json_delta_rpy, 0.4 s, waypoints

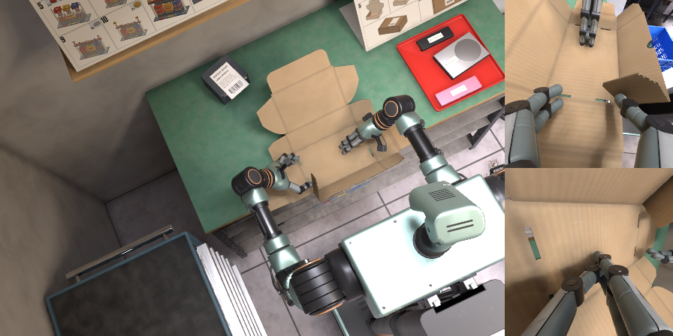R 460 -57 832, 4 63 -78, 4 78 63, 0, tips 0 20 142, 12 14 156, -12 14 156. L 442 123 867, 1 -69 -72, -100 -7 5, 75, tips 0 47 146, 12 -46 146, -12 -46 147. Base. Camera -18 260 2571, 30 0 -95, -41 -90 -13

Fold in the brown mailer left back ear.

{"right": {"position": {"x": -3.4, "y": -3.6, "z": -14.7}, "rotation": {"roll": -1.7, "pitch": 1.0, "yaw": -0.7}, "thumb": {"thumb_x": 0.0, "thumb_y": 9.9, "thumb_z": -9.0}, "index": {"index_x": 0.0, "index_y": -40.4, "index_z": -17.7}, "middle": {"middle_x": 0.0, "middle_y": -36.6, "middle_z": -13.0}}, "left": {"position": {"x": 33.0, "y": 68.7, "z": 3.2}, "rotation": {"roll": -0.1, "pitch": 0.0, "yaw": 0.3}, "thumb": {"thumb_x": 0.0, "thumb_y": 0.2, "thumb_z": -0.6}, "index": {"index_x": 0.0, "index_y": -0.3, "index_z": 0.0}, "middle": {"middle_x": 0.0, "middle_y": 0.9, "middle_z": 0.2}}, "base": {"forward": -0.3, "left": -0.3, "turn_left": 0.0}}
